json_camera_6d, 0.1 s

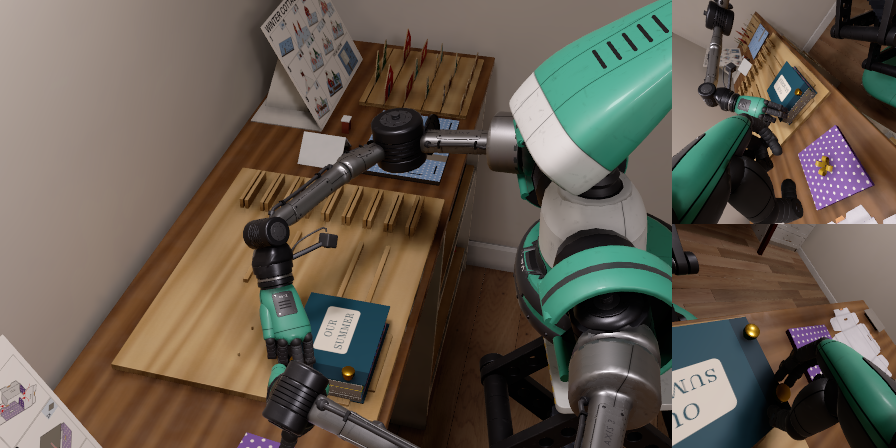R -66 227 1450, -1 79 61, 33 58 -75, 29, tips 15 25 124, 24 68 125, 6 69 125, -10 40 66, -21 39 60. L -56 274 1146, -29 71 64, -28 57 -77, 18, tips 17 -23 107, 17 -70 108, 6 -44 74, -10 -40 66, -21 -39 59. Base. Camera 1923, 0 -80 -60
{"right": {"position": [-0.066, 0.227, 1.450], "rotation": [0.943, -0.197, 0.267, 0.332, 0.579, -0.745], "gripper": 0.029, "thumb": [0.015, 0.025, 0.124], "index": [0.024, 0.068, 0.125], "middle": [0.006, 0.069, 0.125], "ring": [-0.010, 0.040, 0.066], "little": [-0.021, 0.039, 0.060]}, "left": {"position": [-0.056, 0.274, 1.146], "rotation": [0.916, 0.400, -0.036, -0.281, 0.575, -0.769], "gripper": 0.018, "thumb": [0.017, -0.023, 0.107], "index": [0.017, -0.070, 0.108], "middle": [0.006, -0.044, 0.074], "ring": [-0.010, -0.040, 0.066], "little": [-0.021, -0.039, 0.059]}, "base": [0.000, 0.000, 0.000]}

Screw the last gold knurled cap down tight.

{"right": {"position": [-0.067, 0.226, 1.450], "rotation": [0.696, -0.434, 0.572, 0.718, 0.428, -0.549], "gripper": 0.028, "thumb": [0.015, 0.026, 0.125], "index": [0.024, 0.068, 0.126], "middle": [0.006, 0.069, 0.126], "ring": [-0.010, 0.040, 0.065], "little": [-0.021, 0.039, 0.060]}, "left": {"position": [-0.056, 0.274, 1.146], "rotation": [0.916, 0.400, -0.036, -0.281, 0.575, -0.768], "gripper": 0.018, "thumb": [0.017, -0.024, 0.107], "index": [0.017, -0.070, 0.108], "middle": [0.006, -0.043, 0.074], "ring": [-0.010, -0.041, 0.065], "little": [-0.022, -0.039, 0.059]}, "base": [0.000, 0.000, 0.000]}
